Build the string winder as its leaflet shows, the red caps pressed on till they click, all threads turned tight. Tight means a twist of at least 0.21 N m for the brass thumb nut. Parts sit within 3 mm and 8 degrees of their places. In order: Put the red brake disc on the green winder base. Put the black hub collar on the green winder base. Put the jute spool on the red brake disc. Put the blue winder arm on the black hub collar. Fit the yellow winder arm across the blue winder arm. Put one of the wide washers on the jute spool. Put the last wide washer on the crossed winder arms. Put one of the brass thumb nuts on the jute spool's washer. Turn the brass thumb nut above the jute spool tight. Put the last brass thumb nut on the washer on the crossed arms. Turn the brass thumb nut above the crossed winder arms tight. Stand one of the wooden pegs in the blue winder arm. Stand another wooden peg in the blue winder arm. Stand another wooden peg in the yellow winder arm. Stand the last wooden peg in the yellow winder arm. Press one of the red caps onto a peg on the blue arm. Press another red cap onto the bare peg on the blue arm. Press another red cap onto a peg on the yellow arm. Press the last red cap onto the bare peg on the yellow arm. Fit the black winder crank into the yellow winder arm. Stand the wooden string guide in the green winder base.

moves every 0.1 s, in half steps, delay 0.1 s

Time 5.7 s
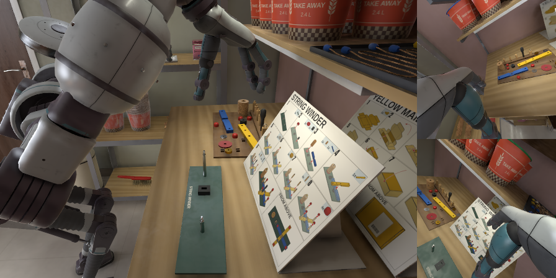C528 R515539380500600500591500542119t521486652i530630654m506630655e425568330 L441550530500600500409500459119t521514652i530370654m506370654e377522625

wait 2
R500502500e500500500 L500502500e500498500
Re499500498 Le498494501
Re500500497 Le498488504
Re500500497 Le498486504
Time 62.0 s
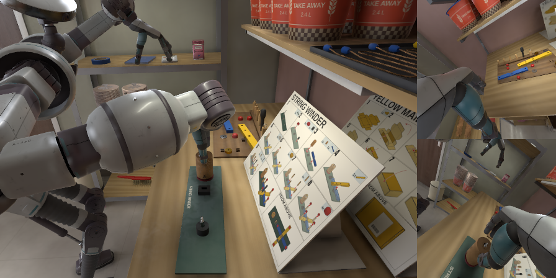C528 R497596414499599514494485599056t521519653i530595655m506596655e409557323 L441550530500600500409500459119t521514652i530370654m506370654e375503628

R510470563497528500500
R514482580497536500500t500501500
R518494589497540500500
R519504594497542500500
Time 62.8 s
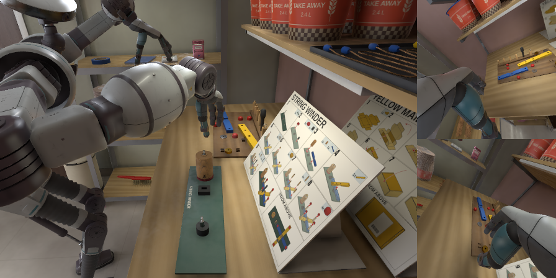C528 R505592447503600508546491589055t521520653i530595655m506596655e425548330 L441550530500600500409500459119t521514652i530370654m506370654e375503627

R525518599499540498500e579470550 Le498500501
R527520598500540500500
R524522597500538500500
R526518596498538501500
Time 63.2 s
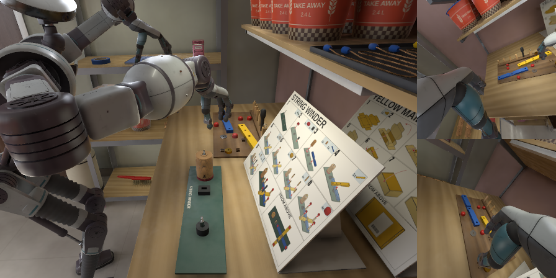C528 R510596468504600506569493572055t521520653i530595655m506596655e443541343 L441550530500600500409500459119t521514652i530370654m506370654e375503627

R527520598498540501500
R529522596498540501500
R526524596498540501500e587478610
R526526593498540501500e582486616
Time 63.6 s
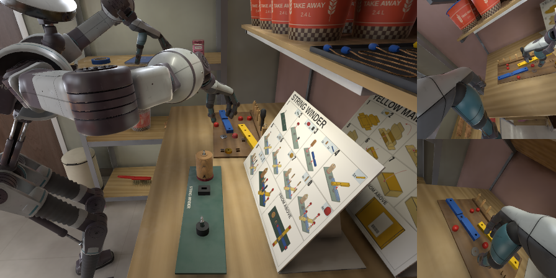C528 R515600488503600504587496549055t521520653i530595655m506596655e462534364 L441550530500600500409500459119t521514652i530370654m506370654e375503627

R525532592498538501500e575492621
R522534581498534501500
R518536569498528501500
R514534555498522501500
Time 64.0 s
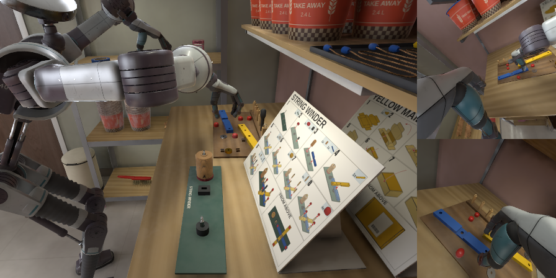C528 R520607506502600502597498525055t521520653i530595655m506596655e475533386 L441550530500600500409500459119t521514652i530370654m506370654e375503627

R509528541498516501500
R505522526498512501500
R504514515500508503500
R502506506
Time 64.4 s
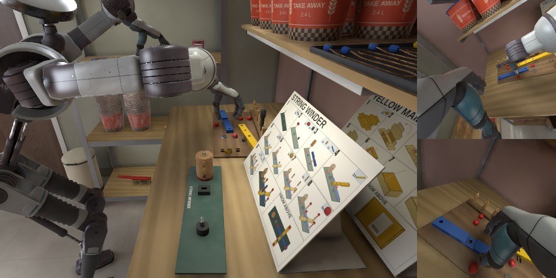C528 R522612514500600501599500514055t521520653i530595655m506596655e479534397 L441550530500600500409500459119t521514652i530370654m506370654e375503627

hold
R500500500
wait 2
Rt500504500i500496500m500496500
Rt500505500i500495500m500495500
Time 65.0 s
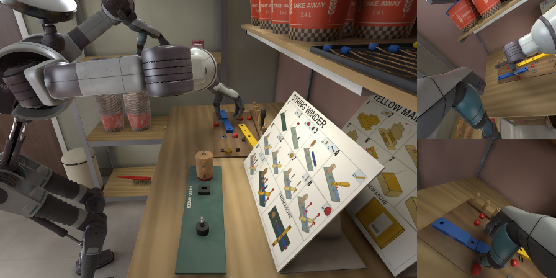C528 R522613515500600501599500513055t521520653i530595655m506596655e479534397 L441550530500600500409500459119t521514652i530370654m506370654e375503628

Rt500505500
Rt500504499i500497499m500498499
Rt500500499i500499500
Rt500501500
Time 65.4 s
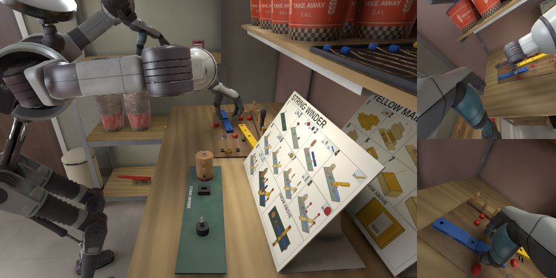C528 R522613515500600501599500513044t521526653i530590655m506591654e479534397 L441550530500600500409500459119t521514652i530370654m506370654e375503628

hold
Rt500500501
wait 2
R500508500
R500516500499500498500
R498524501
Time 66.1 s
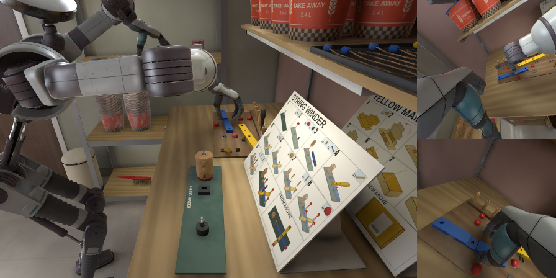C528 R522614514500600500599500513044t521525654i530590655m506591654e479534397 L441550530500600500409500459119t521514652i530370654m506370654e375503628

R498528501e504520505
R500524500
R500514500
R501502502
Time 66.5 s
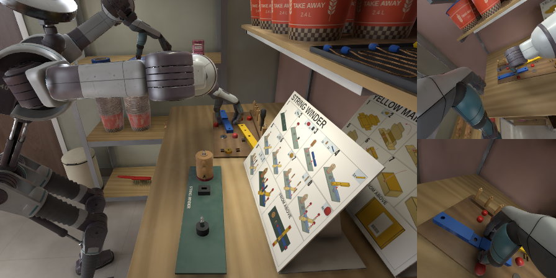C528 R522619515500600500599500513044t521525654i530590655m506591654e480537398 L441550530500600500409500459119t521514652i530370654m506370654e375503628

hold
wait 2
Rt500503500i500497500m500499501
Rt500506500i500494500m500496501
Ri500494500
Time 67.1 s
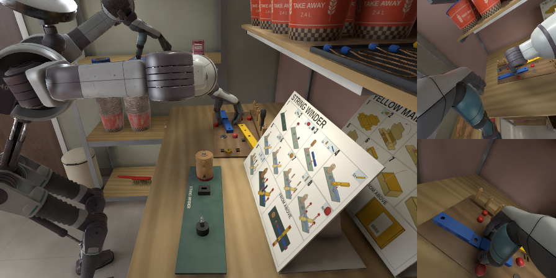C528 R522619515500600500599500513042t521527654i530588655m506590655e480537398 L441550530500600500409500459119t521514652i530370654m506370654e375503628

Rt500505500i500494500m500494500
Rt500505500i500494500m500494500
Rt500505500i500494500m500494500
Rt500505500i500494500m500494500
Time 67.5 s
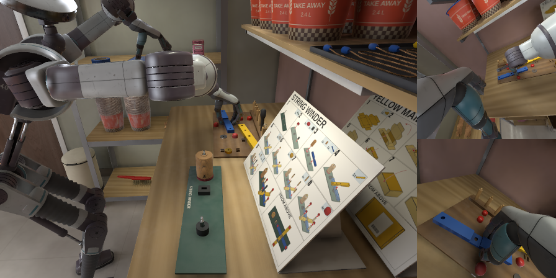C528 R522619515500600500599500513029t521533654i530581655m506583655e480537398 L441550530500600500409500459119t521514652i530370654m506370654e375503628

Rt500500499i500499499m500494499
Rt500507498i500494498m500497499
Rt502521494i500486495m500495497
Rt503534489i499479493m500491496
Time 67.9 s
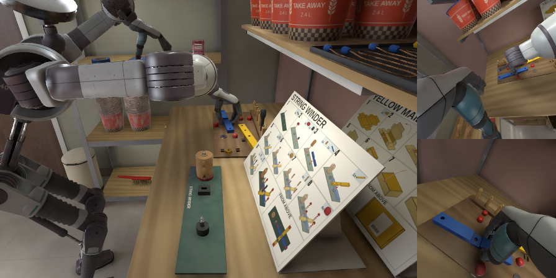C528 R522619515500600500599500513026t521532653i530579655m506579655e480537398 L441550530500600500409500459119t521514652i530370654m506370654e375503628

Rt504537487i499477492m500489496
hold
Ri500476491m501489495
hold
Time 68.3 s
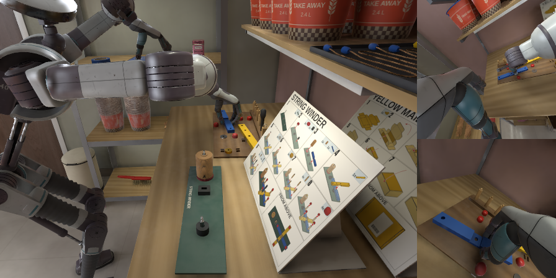C528 R522619515500600500599500513023t521535653i529579655m505580655e480537398 L441550530500600500409500459119t521514652i530370654m506370654e375503628

hold
R500492500
R499480498
R500472493
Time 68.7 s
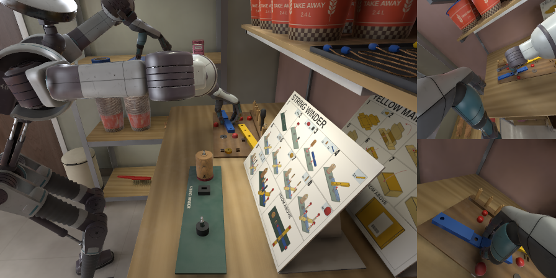C528 R522618515500600500599500513023t521535653i530578655m506580654e480536398 L441550530500600500409500459119t521514652i530370654m506370654e375503628

R501468484500502500500
R502470460
R503472435500504500500
R501472409500504500500e464496417
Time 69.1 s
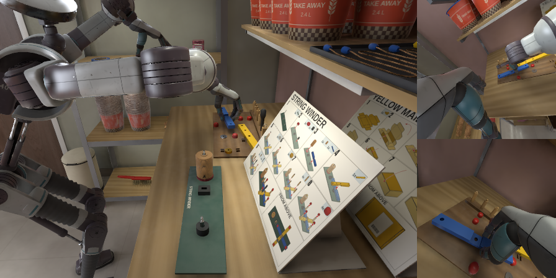C528 R522612509500600500599499512023t521535653i530578655m506580654e476533390 L441550530500600500409500459119t521514652i530370654m506370654e375503628

R497472391500504500500e453502403
R493470382500504500500e443508393
R490474379498504501500e437512395
R491474380498506501500e432514398
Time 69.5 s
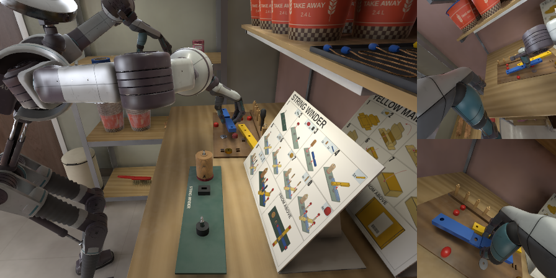C528 R521606486501600500600499509023t521535653i530578655m506580654e465535368 L441550530500600500409500459119t521514652i530370654m506370654e375503628

R490480379
R489482377500504500500
R489482377500504500500
R489484377498506501500
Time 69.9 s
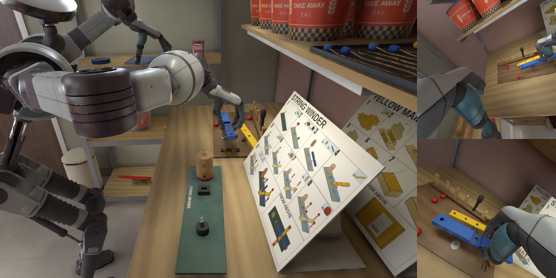C528 R520601460501600500600499505023t521535653i530578655m506580654e447539347 L441550530500600500409500459119t521514652i530370654m506370654e375503628

R492484378498506501500
R492484378
R492486378500504500500
R492488378500506500500
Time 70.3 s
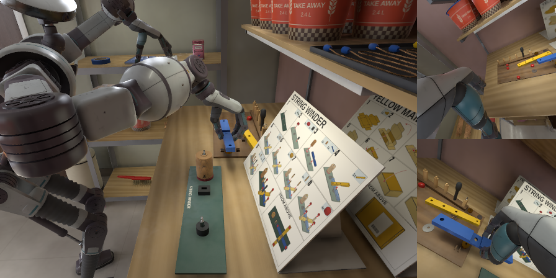C528 R518598433501600500600499502023t521535653i530578655m506580654e427548331 L441550530500600500409500459119t521514652i530370654m506370654e375503628

R491488376
R491490376498504501500e411542460
R489492377498504501500e410540465
R486494377498504501500e412540471
